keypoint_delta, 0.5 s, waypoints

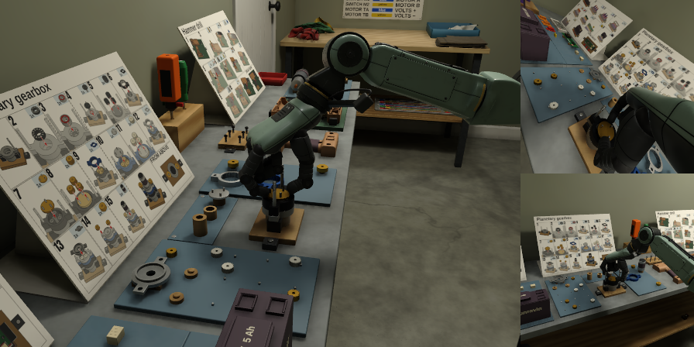R 28 382 746, 0 100 -5, -96 -1 -27, 18, tips 22 30 130, 23 80 132, 9 54 76, -13 51 68. Camera 437, 0 42 91, 100 0 0

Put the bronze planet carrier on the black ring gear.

R500500500504500501496500499t500498501i500502500m500500500r500500500
